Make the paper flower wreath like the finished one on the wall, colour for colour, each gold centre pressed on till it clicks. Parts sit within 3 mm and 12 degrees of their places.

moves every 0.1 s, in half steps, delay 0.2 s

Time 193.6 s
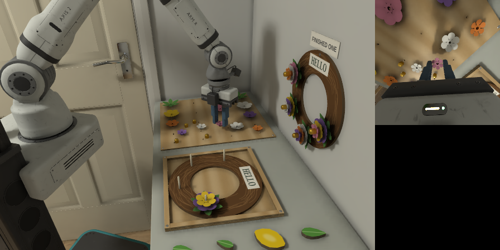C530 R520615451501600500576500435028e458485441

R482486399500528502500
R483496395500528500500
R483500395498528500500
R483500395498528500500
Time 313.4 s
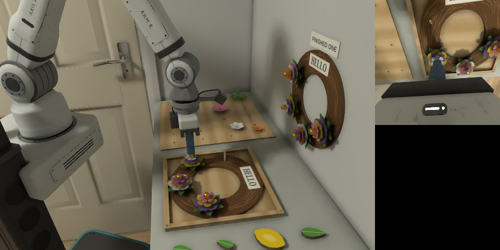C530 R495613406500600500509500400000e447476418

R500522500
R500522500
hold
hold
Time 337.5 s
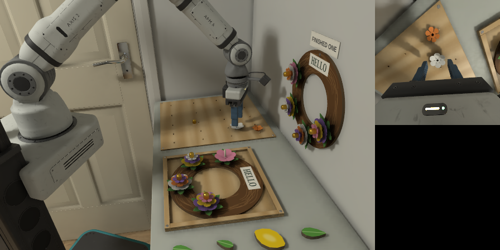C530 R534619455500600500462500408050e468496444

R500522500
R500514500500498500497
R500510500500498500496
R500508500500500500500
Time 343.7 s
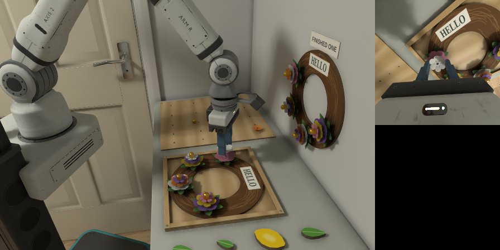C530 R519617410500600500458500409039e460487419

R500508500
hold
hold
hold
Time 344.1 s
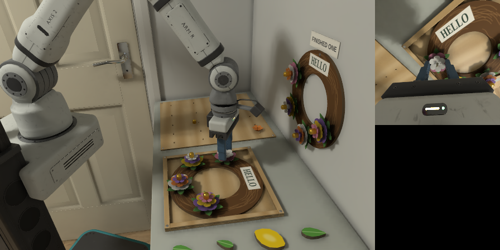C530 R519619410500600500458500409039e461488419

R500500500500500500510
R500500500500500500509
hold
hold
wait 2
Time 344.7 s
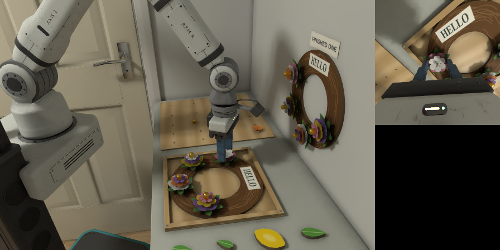C530 R519619410500600500458500409048e461488419

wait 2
R500474500
R505454507500498500491
R528456536500494500500
R554474569500492500500
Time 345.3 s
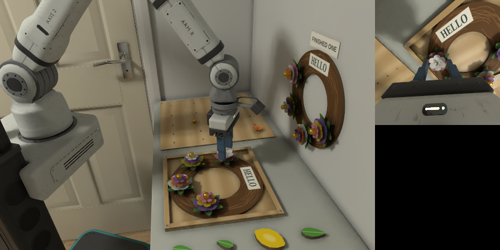C530 R519614410500600500459500409039e459485420

R569488589500490500500
R571496594500488500500
R571500592500488500500
R571504592500490500500
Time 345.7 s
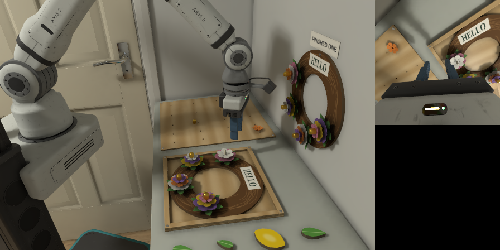C530 R532611427500600500465499406039e464489429

R567514589500490498500
R560526580502490498500
R545532558502492498500
R528530534500494500500
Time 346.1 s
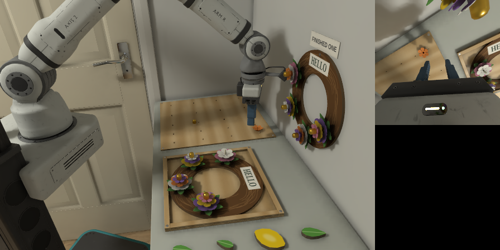C530 R547614445500600500473499404039e472500439

R512522516
R505516509500498498500
R501510504
R500504500
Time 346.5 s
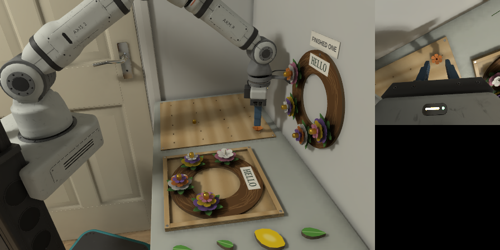C530 R551619450500600499475499403039e476506441

hold
hold
hold
hold
hold
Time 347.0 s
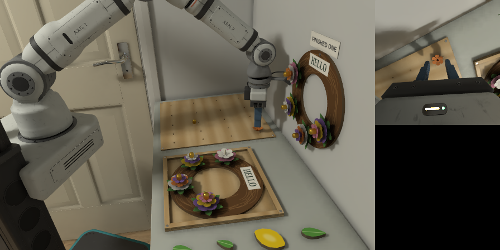C530 R551620450500600500476500403039e476506441

R500512500
R500524500500498500500
R502524500
R502516500500500500497
R500510500500500500496
R498508500
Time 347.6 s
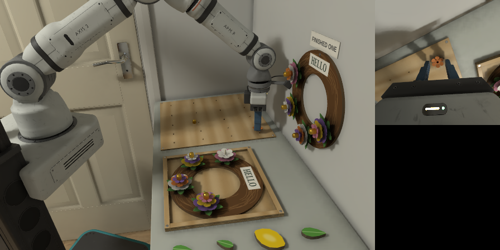C530 R551623450500600500476500403039e477509442

R500504500500500500497
hold
R500498500500500500497
hold
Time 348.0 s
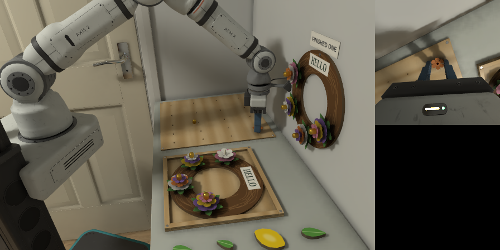C530 R551625450500600500476500403032e478509442

hold
hold
hold
hold
R500500500500500500497
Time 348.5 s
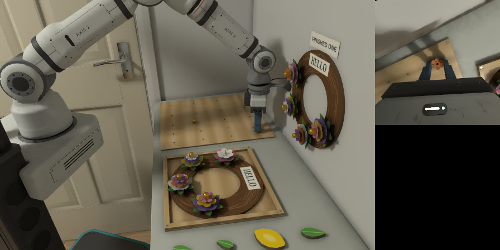C530 R551625450500600500476500403029e477509442

R500500500500500500496
R500500500500500500509
R500498498500500500509
R500488498500500500509
R498474500500500500509
R495454495
R490438487
R474438465500492500500
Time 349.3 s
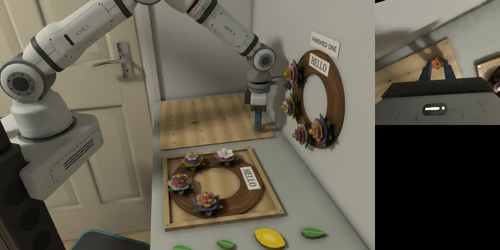C530 R550621450500600500476500403029e476506441

R457450442500484502500
R447472427500480502500
R441490422500480500500
R439500422500480500500
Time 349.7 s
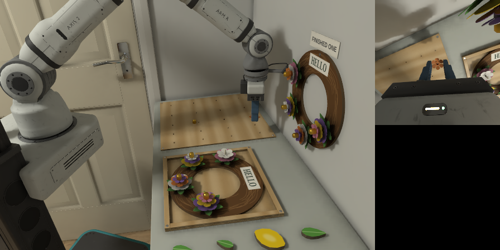C530 R544610441500600500484500401029e468495435

R439500422500480500500
R441500422500480502500
R443500424500482502500
R455500440498486500500
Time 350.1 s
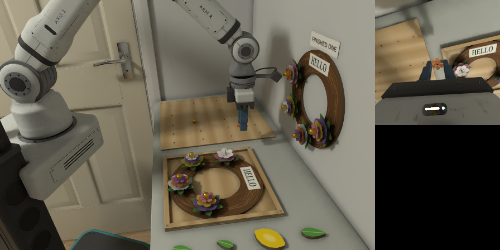C530 R531609425500600500499500400029e461487427

R471498460498490500500
R483498478
R490500487500496500500
R495500493500498500500
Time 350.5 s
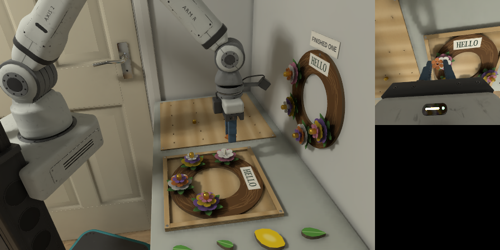C530 R522609413500600500508500400029e457484422

R498500498
hold
hold
hold
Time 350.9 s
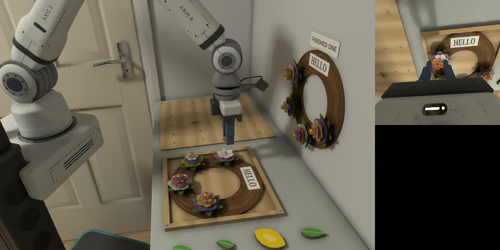C530 R521609412500600500509500400029e457484421

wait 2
R491506491
R482512484
R484512486
R493510493
R498512500
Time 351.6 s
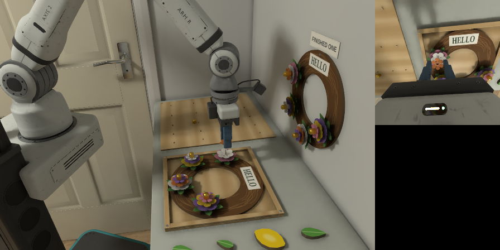C530 R519611410500600500509500400029e457483420

R500516500
R500520500
R500522500
R500518500
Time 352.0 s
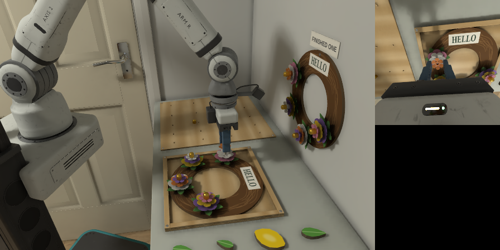C530 R519614410500600500509500400029e459485420

R500512500
R500506500
hold
hold
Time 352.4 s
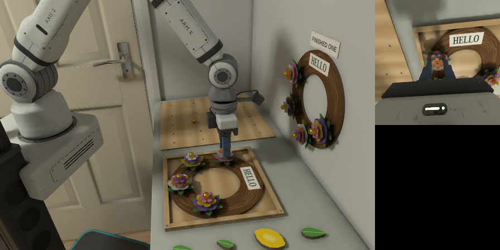C530 R519617410500600500509500400029e460487419

R500500500500500500510
R500500500500500500508
hold
hold
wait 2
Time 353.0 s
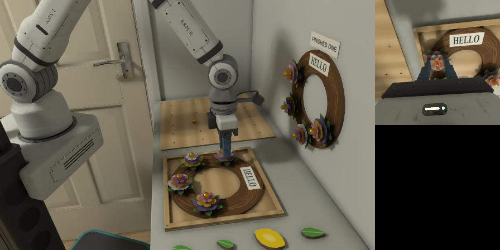C530 R519617410500600500509500400037e460487419

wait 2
R497478506
R494460515500500500484
R482464550
R471482587
R464494606
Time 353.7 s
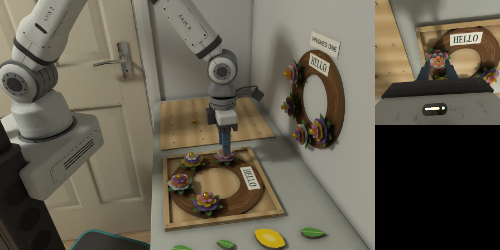C530 R518612412500600500509500400037e456483422

R464498608
R462500606
R464502606
R464500606
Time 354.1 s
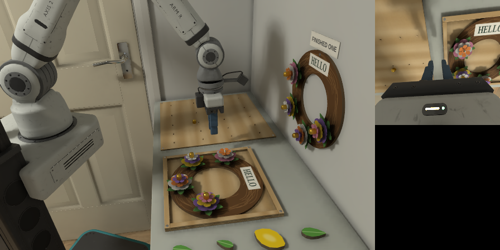C530 R511611434500600499509499400021e452479434

R462504606
R465514602
R468526595
R477530568
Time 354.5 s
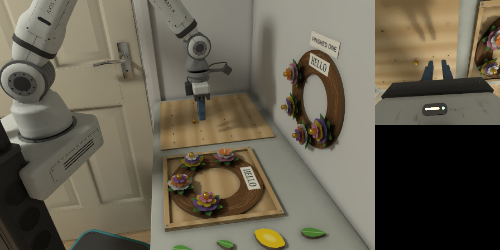C530 R503612457500600499509499400021e449478446

R487530539502500500500
R494524517
R497516510
hold
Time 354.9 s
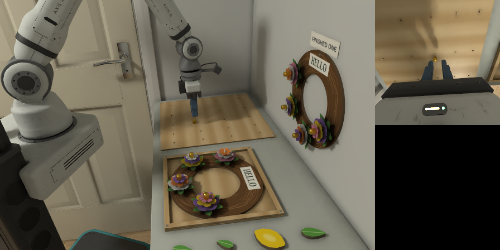C530 R499618469500600499509499400021e451481453

R500502500
hold
hold
hold
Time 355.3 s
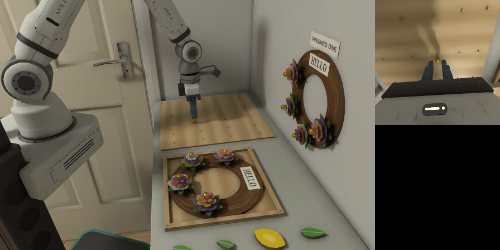C530 R498619470500600500509500400021e452482453

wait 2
R498512500
R498524500
R500528500
R502522500
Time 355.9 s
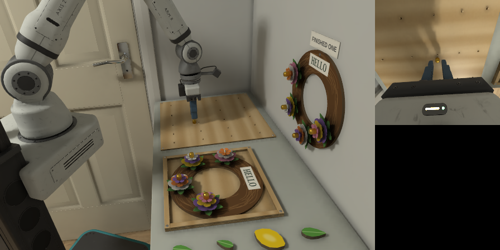C530 R498621470500600500509500400021e453483454

R500512500
hold
hold
R500500500500500500479
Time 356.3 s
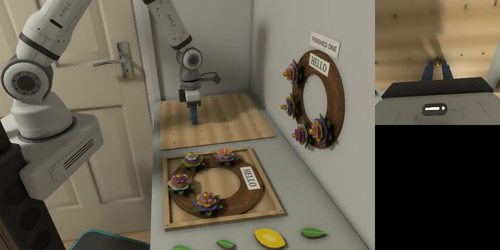C530 R498625470500600500509500400021e455485455

hold
hold
hold
hold
hold
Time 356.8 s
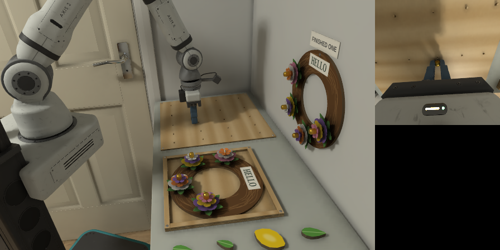C530 R498625470500600500509500400012e455485455

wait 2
R500486500
R500470498
R501446490
R507434477
R519440448
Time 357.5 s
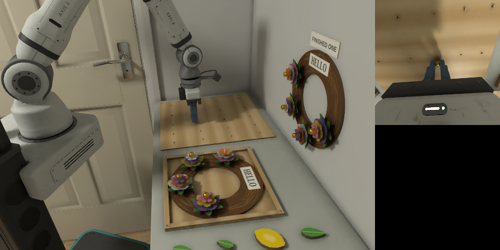C530 R498621470500600500509500400012e451481453

R530460421
R536480406
R537494402
R537500400
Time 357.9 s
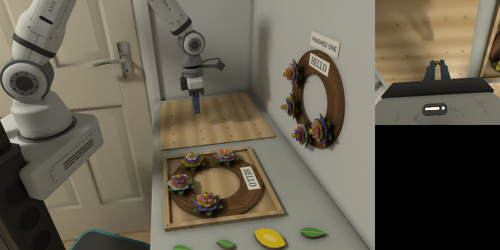C530 R503610457500600500509500400012e448477443

R537500398
R537500400
R537500400
R537500402
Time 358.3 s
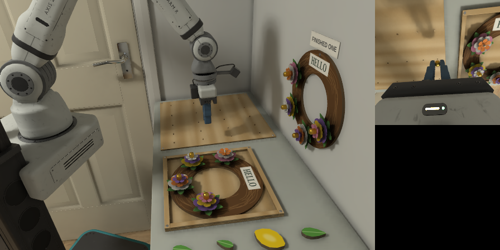C530 R511610436500600500509500400012e452479432

R534500407
R527498429
R518500452
R511500473
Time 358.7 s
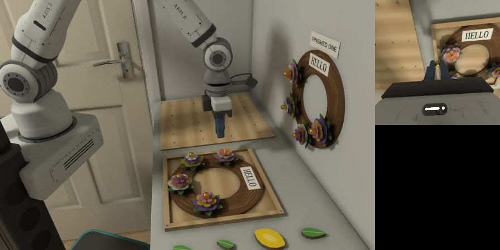C530 R518610416500600500509501400012e456482422

R506500485
R503498492
hold
R500500500
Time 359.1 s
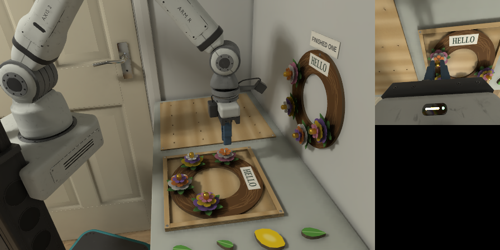C530 R520610410500600500509500400012e457483420

hold
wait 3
R494506499
R490514497
R492514497
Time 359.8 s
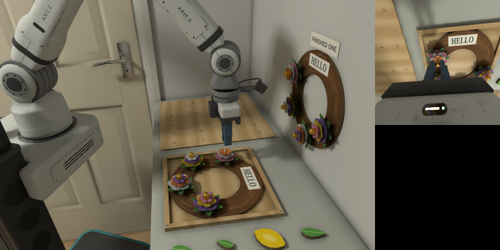C530 R520610410500600500509500400012e457483420

R498510500
R500512500
R500516500
R500516500
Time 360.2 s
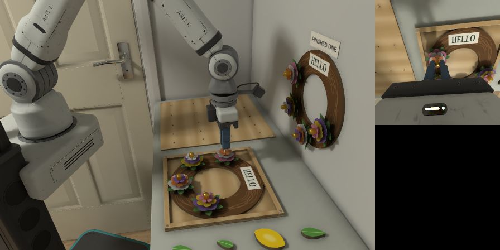C530 R519613410500600500509500400012e458484420

R500512500
R500508500
hold
hold
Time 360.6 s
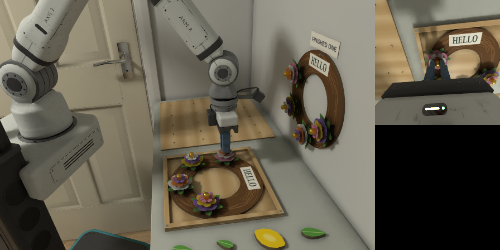C530 R519615410500600500509500400012e459486420

hold
R500500500500500500510
R500500500500500500506
hold
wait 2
